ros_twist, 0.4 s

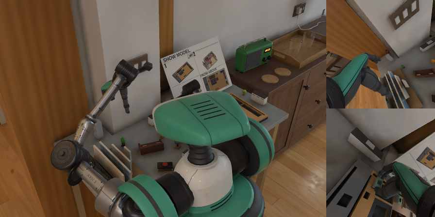R 565 -409 52, -17 -19 -97, 98 -10 -15, 25, tips 15 24 124, 24 65 125, 6 65 125, -10 42 56, -22 42 51. L 519 -11 325, 0 0 -100, -100 0 0, 96, tips 15 12 123, 24 -105 124, 6 -106 125, -10 -40 66, -21 -39 60. Base. Camera -402 514 1070, 63 -51 -59, -64 -77 -1

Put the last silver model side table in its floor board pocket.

right_twist: {linear: {x: -0.010, y: -0.012, z: -0.009}, angular: {x: 0.37, y: -0.33, z: 0.03}}
right_gripper: {position: 0.010}
right_thumb: {thumb_x: 0.000, thumb_y: 0.000, thumb_z: 0.000}
right_index: {index_x: 0.000, index_y: 0.000, index_z: 0.000}
right_middle: {middle_x: 0.000, middle_y: 0.000, middle_z: 0.000}
right_ring: {ring_x: 0.000, ring_y: 0.000, ring_z: 0.000}
right_little: {little_x: 0.000, little_y: 0.000, little_z: 0.000}
left_twist: {linear: {x: 0.000, y: 0.000, z: 0.000}, angular: {x: 0.00, y: 0.00, z: 0.00}}
left_gripper: {position: 0.096}
left_thumb: {thumb_x: 0.000, thumb_y: 0.000, thumb_z: 0.000}
left_index: {index_x: 0.000, index_y: 0.000, index_z: 0.000}
left_middle: {middle_x: 0.000, middle_y: 0.000, middle_z: 0.000}
left_ring: {ring_x: 0.000, ring_y: 0.000, ring_z: 0.000}
left_little: {little_x: 0.000, little_y: 0.000, little_z: 0.000}
cmd_vel: {linear: {x: 0.000, y: 0.000}, angular: {z: 0.000}}
